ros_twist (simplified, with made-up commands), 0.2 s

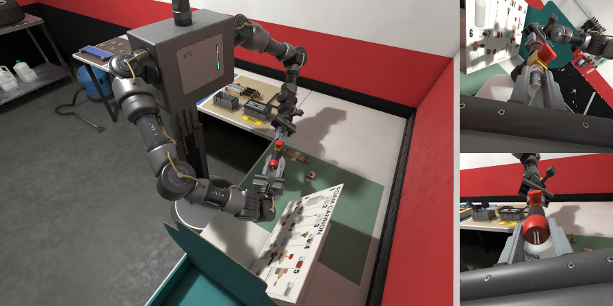R 501 5 222, -42 91 3, 90 42 15, 36. L 437 141 226, 43 -90 -4, -77 -39 51, 20. Base. Camera 775 -519 907, -48 49 -73, 72 69 -1

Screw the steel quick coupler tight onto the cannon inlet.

right_twist: {linear: {x: 0.000, y: 0.000, z: 0.000}, angular: {x: 0.00, y: 0.00, z: 0.00}}
right_gripper: {position: 0.027}
left_twist: {linear: {x: 0.000, y: 0.000, z: 0.000}, angular: {x: 0.89, y: -1.90, z: -0.10}}
left_gripper: {position: 0.015}
cmd_vel: {linear: {x: 0.000, y: 0.000}, angular: {z: 0.00}}
